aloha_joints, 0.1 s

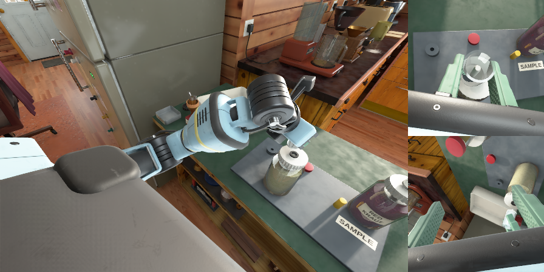R joints 102 50 -49 117 -104 88 153, 535 -199 354, 55 33 -77, -83 15 -53, 92. L joints 76 17 -40 113 -147 94 29, 569 53 243, 63 -33 -71, -45 -89 1, 32. Torso joints 426. Base. Camera 168 51 557, 55 45 -70, 63 -78 0
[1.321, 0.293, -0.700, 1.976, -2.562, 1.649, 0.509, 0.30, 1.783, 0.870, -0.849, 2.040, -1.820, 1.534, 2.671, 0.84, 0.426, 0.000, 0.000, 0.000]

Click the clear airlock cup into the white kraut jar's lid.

[1.321, 0.288, -0.705, 1.972, -2.567, 1.646, 0.510, 0.00, 1.783, 0.870, -0.849, 2.040, -1.820, 1.534, 2.671, 0.84, 0.426, 0.000, 0.000, 0.000]
